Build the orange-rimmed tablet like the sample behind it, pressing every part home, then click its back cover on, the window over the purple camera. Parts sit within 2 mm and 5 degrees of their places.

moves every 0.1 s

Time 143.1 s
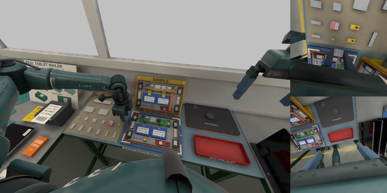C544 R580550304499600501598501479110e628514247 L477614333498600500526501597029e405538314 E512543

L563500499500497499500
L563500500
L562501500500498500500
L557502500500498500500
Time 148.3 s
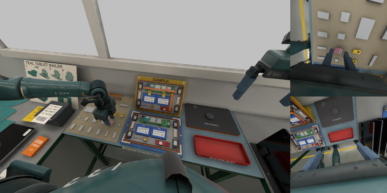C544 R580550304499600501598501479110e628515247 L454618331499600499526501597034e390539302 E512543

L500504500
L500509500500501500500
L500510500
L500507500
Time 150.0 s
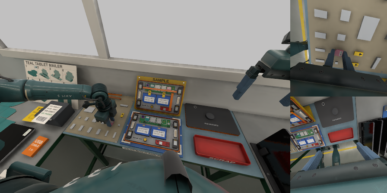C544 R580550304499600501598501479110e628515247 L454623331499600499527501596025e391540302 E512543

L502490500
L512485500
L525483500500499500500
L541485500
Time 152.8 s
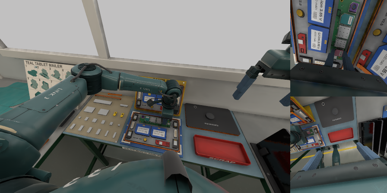C544 R580550304499600501598501479110e628514247 L525619332498600500521500598025e454546324 E512543

L500505500
L499505500
L500504500
hold
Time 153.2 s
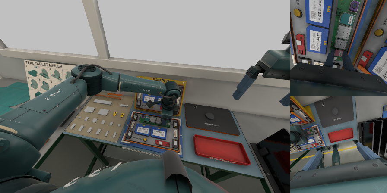C544 R580550304499600501598501479110e628514248 L525621332499600500522500598025e454547324 E512543

hold
L500501500
L500500500500500500510
L500500500500500500503
L500499500
L500494501
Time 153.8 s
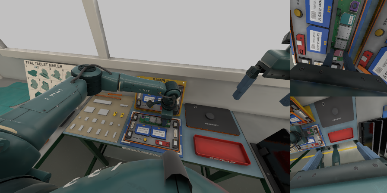C544 R580550304499600501598501479110e628514247 L525620332499600500522500598028e454546324 E512543

L497488501500501501500
L484485503500505501500
L468486505500509502540
L453490508501514503540
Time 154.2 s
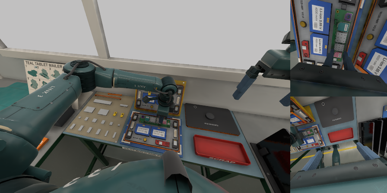C544 R580550304499600501598501479110e627514247 L518615333498600500528500596030e448543324 E512543

L443494509501518504540
L439498510502521505540e450488495
L438500510503523505540e452486492
L438500510503525505540e451488488
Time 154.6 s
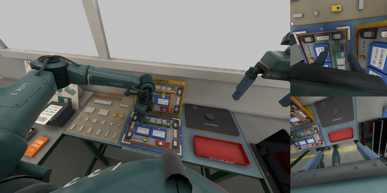C544 R580551304499600501598501479110e628515247 L494614337492600505555500583066e427538323 E512543

L438500510503526505540
L439500511504527505535
L440501513505527504500
L443500520505527504500
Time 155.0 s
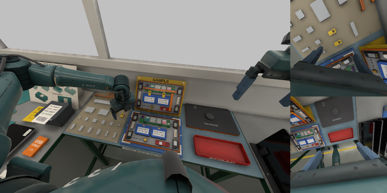C544 R580550304499600501598501479110e628515247 L471614340490599513580500560097e406535314 E512543

L447500529506527504500
L458500541506526503500
L469500551506526502500
L481499558505525501500e503498502
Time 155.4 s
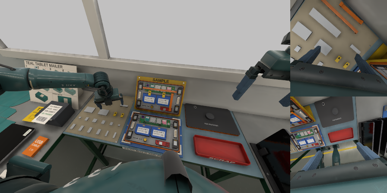C544 R580550304499600501598501479110e628515247 L450614357494597525598500521110e394535306 E512543

L490500560505523501500e512499510
L496502558505520501500
L498506551504516500500
L500509539503512499500
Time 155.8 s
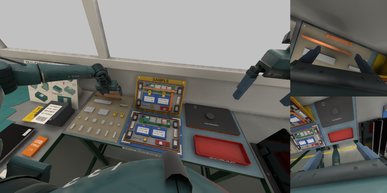C544 R580550304499600501598501479110e628514247 L446615381502595532600500492110e400535311 E512543

L501511526502508500500
L501511514502505500500
L501509505
L500505501
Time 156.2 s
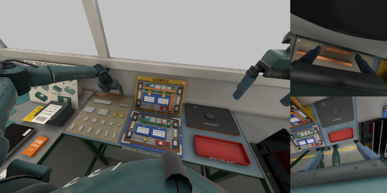C544 R580550304499600501598501479110e628514247 L446619388505594534599500484110e404539313 E512543

L501502500500500500500
hold
hold
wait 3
L500505500
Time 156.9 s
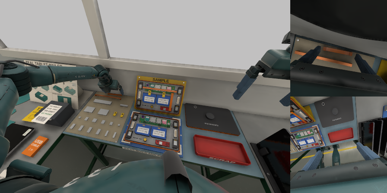C544 R580550304499600501598501479110e628514247 L446619389505594534599500484110e404539313 E512543

L499509500
L499510500
L500508500
L500505500
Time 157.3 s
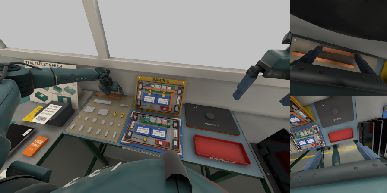C544 R580550304499600501598501479110e628514247 L446623389505594534599500484110e405541314 E512543

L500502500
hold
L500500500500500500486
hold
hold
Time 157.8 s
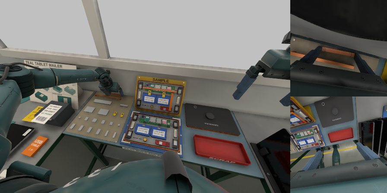C544 R580550304499600501598501479110e628514247 L446623389505594534599500484102e405541314 E512543

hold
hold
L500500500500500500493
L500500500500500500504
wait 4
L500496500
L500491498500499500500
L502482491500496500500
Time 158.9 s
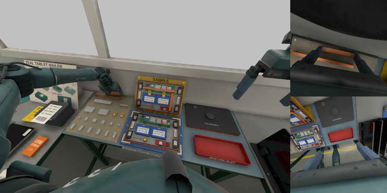C544 R580550304499600501598501479110e628514247 L446622388505594534599500484102e405540313 E512543

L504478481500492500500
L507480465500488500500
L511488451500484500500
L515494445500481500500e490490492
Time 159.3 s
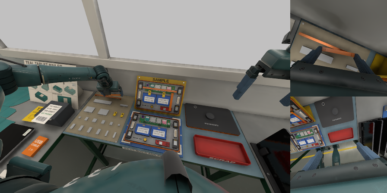C544 R580550304499600501598501479110e628514247 L449615378501594534600500497102e398535309 E512543

L518498444499480500500
L524500447499478500500
L531501450499477500500
L539501456499476500500
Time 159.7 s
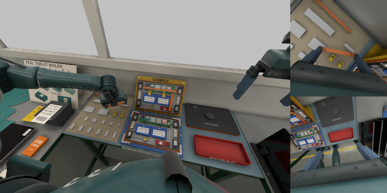C544 R580550304499600501598501479110e628514248 L457613355490594533596500528102e400534311 E512543

L545501461500475500500
L549501467500475500500
L551501470500475500500
L552500472500475499500
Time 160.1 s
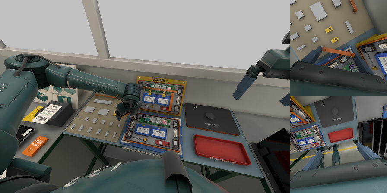C544 R580550304499600501598501479110e628514248 L479613338477594527578501563102e421538321 E512543

L553500473500475499500
L553500473499476500500e560509508
L553500473499477500500
L552500473500479499500
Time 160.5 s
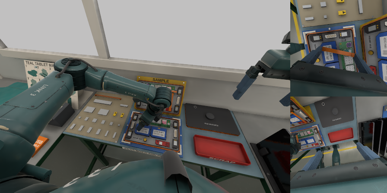C544 R580550304499600501598501479110e628514247 L498613328470594518555501584102e446542324 E512543

L551501474501481499500
L548502476500483500500
L542503479500486500500
L531504483500490499500
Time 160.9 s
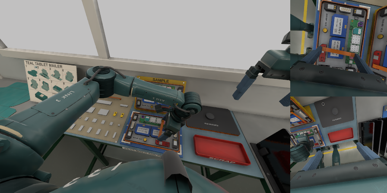C544 R580550304499600501598501479110e627514247 L519614318466594510530501595102e468547321 E512543

L521505489500494499500
L512506494500497500500
L505507498
hold
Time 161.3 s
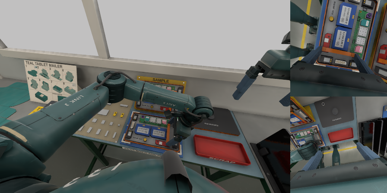C544 R580550304499600501598501479110e627514247 L527617313465594507522501597102e474549318 E512543

hold
hold
L500500500
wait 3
L500503500500499500500
L500506500
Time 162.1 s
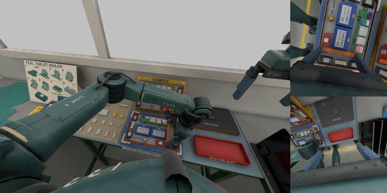C544 R580550304499600501598501479110e628515247 L527617313466594507522500598102e474550318 E512543

L500507500
L500505500
L500504500
L500504500
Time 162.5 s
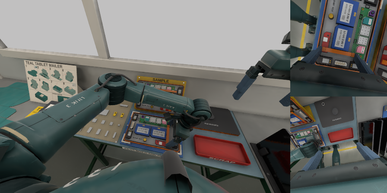C544 R580550304499600501598501479110e628514247 L527619313465594507522501598102e474551318 E512543

L500503500
hold
hold
L500505500
L500507500
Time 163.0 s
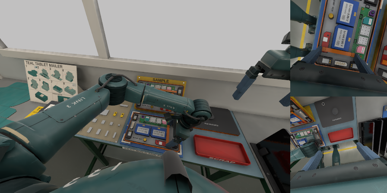C544 R580550304499600501598501479110e628515248 L527620314465593507521500598102e475551318 E512543

L500510500
L500511500500500499500
L500511500
hold
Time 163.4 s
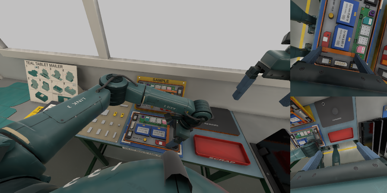C544 R580550304499600501598501479110e628515248 L528620314465593508521500598102e475551317 E512543

hold
L499513500
L499515500
hold
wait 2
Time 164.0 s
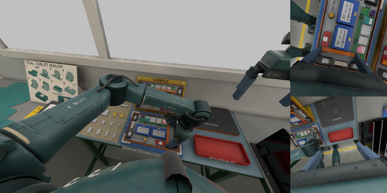C543 R580550304499600501598501479110e628515248 L528620314465593508521499598102e475551317 E512543

hold
hold
hold
hold
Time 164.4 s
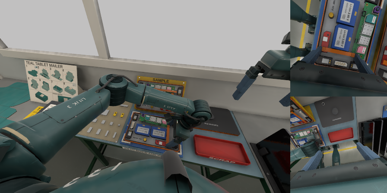C543 R580550304499600501598501479110e628515248 L528621314465593508521500598102e475552317 E512543

L499506500
L499500500
L499498500
L499498500500500500510
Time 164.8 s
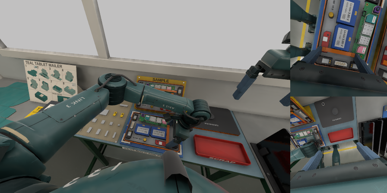C544 R580550304499600501598501479110e627514247 L527620313466594507521500598102e474551317 E512543

L500498500500500501506
hold
hold
L500499500
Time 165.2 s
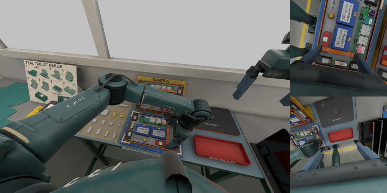C544 R580550304499600501598501479110e628514247 L527620313465594507521500598108e474551317 E512543

L499495500
L497489502500501499500
L487487508
L474488516501500498460
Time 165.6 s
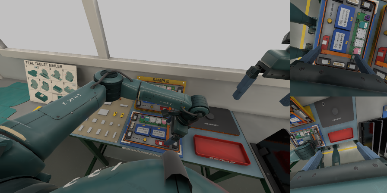C544 R580550304499600501598501479110e627514248 L524616316467594508522500598106e471549319 E512543

L462491525501500496460
L455495530502500495460
L451498532502500495460
L451500532502500495460
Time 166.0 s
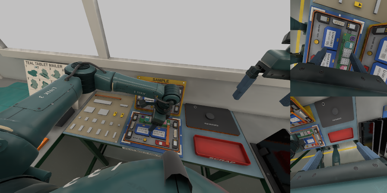C544 R580550304499600501598501479110e628515247 L505613328474596510522496598070e450545324 E512543

L451500532502501494460
L451500531502501493460
L451500532502500493462
L451501532502500494500
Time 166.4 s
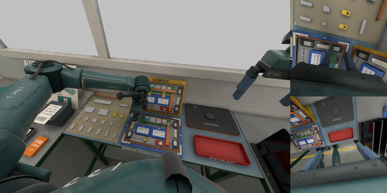C544 R580550304499600501598501479110e628515247 L484613341484598513522490597034e425543322 E512543

L452501532502501494500
L452500533502501493500
L453500535502500493500
L455500537502500494500
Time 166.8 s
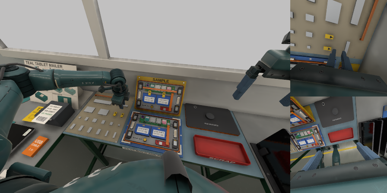C544 R580550304499600501598501479110e628515247 L464614355493599516521486597018e405542314 E512543

L459500541503500494500
L462500543502501495500
L466502542502501495500
L471503539502500496500
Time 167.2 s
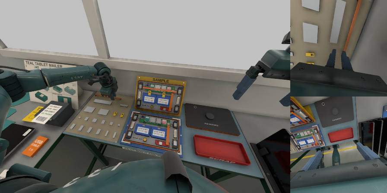C544 R580550304499600501598501479110e628515247 L449614373501598519521481596018e399542309 E512543

L479506530501500497500
L487508521501500498500
L493510511
L497509504
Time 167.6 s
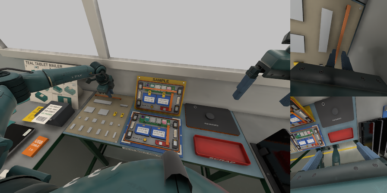C544 R580550304499600501598501479110e628514247 L443618380504598519520480596018e401544310 E512543

L499505501
L500502500
hold
hold
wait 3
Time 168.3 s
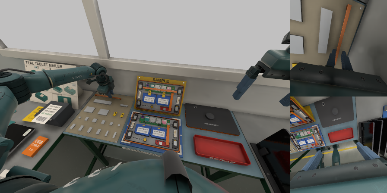C544 R580550304499600501598501479110e628514247 L443618381503598520520480596018e401545310 E512543

L500504500
L500508500
L500510500
L500508500
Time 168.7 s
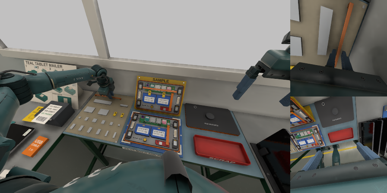C544 R580550304499600501598501479110e628514247 L443621381503598520520480596018e401546310 E512543

L500505500
hold
hold
L500500501500500500488
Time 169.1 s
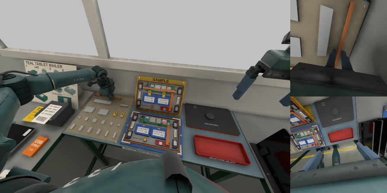C544 R580550304499600501598501479110e628514247 L443622381503598520520480596018e402547311 E512543

hold
L500500500
hold
hold
hold
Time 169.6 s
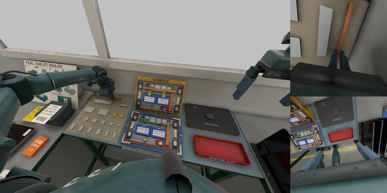C544 R580550304499600501598501479110e628514247 L443622381503598520520480596009e402547311 E512543

L500496500
L500490499
L505481493
L511477485e491486495
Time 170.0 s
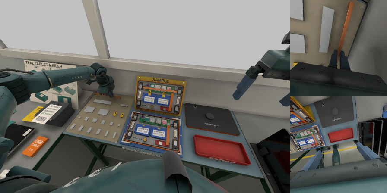C544 R580550304499600501598501479110e628515247 L445617379504598520520480596009e400545310 E512543

L521481471
L529488459
L537495455
L541499458
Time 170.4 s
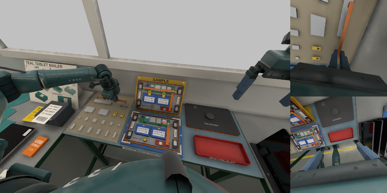C544 R580550304499600501598501479110e628515248 L458612363503598520520480596009e397542308 E512543

L546501462
L549501466
L552500471
L553500474e537501521
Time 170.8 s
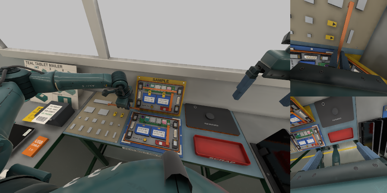C544 R580550304499600501598501479110e628515247 L476613350503598520520480596009e406543314 E512543

L554500475
L555499476
L555500476
L554500477
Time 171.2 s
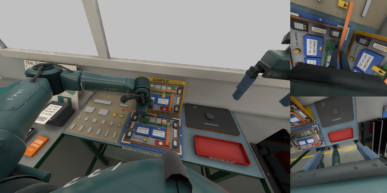C544 R580550304499600501598501479110e628515247 L501613339503598520520480596009e424545321 E512543

L549502478
L543503481
L532506486
L522507490
